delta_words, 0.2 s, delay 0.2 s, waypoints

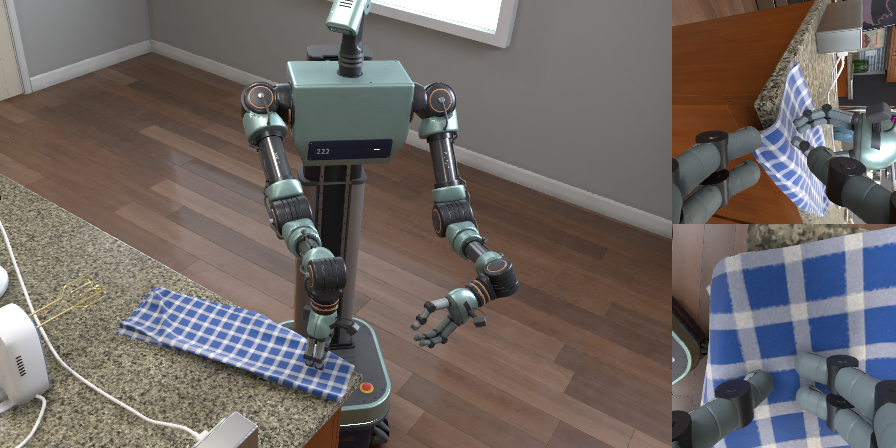R 26 1127 1112, -2 100 -4, -37 -4 -93, 13, tips 0 -16 145, 12 15 147, -12 15 147. L 251 1074 1155, -82 35 -46, -37 -93 -5, 28, tips 0 23 145, 12 -22 146, -12 -22 146. Camera 2061, 3 56 83, 100 -6 0

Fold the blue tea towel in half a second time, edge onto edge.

R left 1 down 4 away 1 close 1t500500500i500500500m500500500 L right 0 tipaway 0t500500500i500499500m500499500
